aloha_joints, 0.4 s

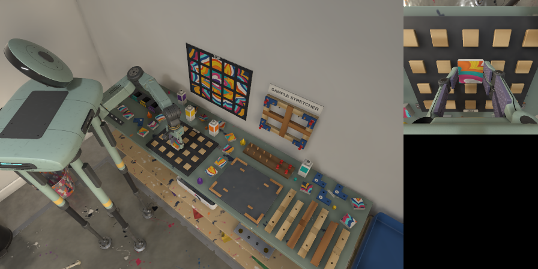R joints 42 108 87 103 72 88 71, 179 -489 53, 0 0 -100, 59 81 0, 49. Torso joints 607. Base. Camera -666 -729 1162, 63 7 -77, 7 -100 -4
[0.737, 1.882, 1.526, 1.794, 1.254, 1.544, 1.241, 0.41, 0.607, 0.000, 0.000, 0.000]

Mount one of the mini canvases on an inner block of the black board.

[0.738, 1.866, 1.546, 1.804, 1.274, 1.525, 1.226, 0.35, 0.607, 0.000, 0.000, 0.000]
